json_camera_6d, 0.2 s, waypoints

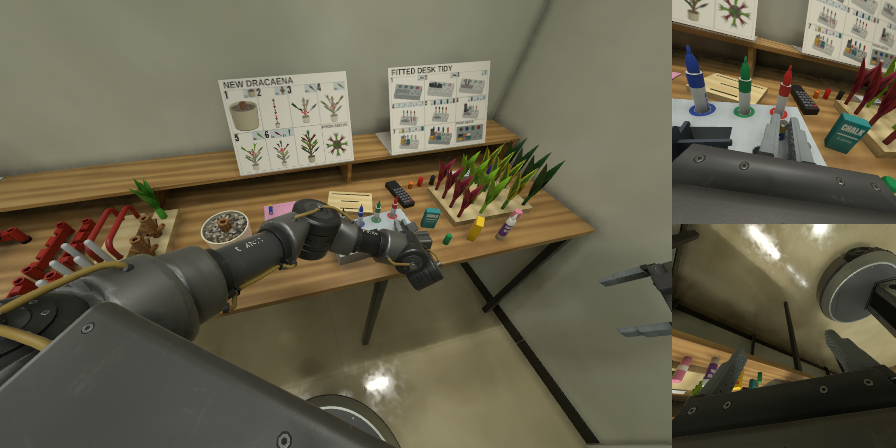R 610 175 517, -39 50 77, -37 68 -63, 110. L 203 -2 760, -6 -58 81, 100 -4 4, 13. Base. Head 22 47. Camera 630, 0 -68 -73
{"right": {"position": [0.610, 0.175, 0.517], "rotation": [0.840, 0.537, 0.078, -0.375, 0.678, -0.632], "gripper": 0.110}, "left": {"position": [0.203, -0.002, 0.760], "rotation": [-0.012, -0.815, -0.580, 0.998, -0.042, 0.040], "gripper": 0.013}, "base": [0.000, 0.000, 0.000], "head": [0.382, 0.821]}

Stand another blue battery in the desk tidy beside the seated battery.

{"right": {"position": [0.609, 0.175, 0.517], "rotation": [0.841, 0.534, 0.088, -0.368, 0.683, -0.631], "gripper": 0.110}, "left": {"position": [0.203, 0.002, 0.764], "rotation": [-0.013, -0.816, -0.578, 0.998, -0.043, 0.038], "gripper": 0.000}, "base": [0.000, 0.000, 0.000], "head": [0.377, 0.803]}
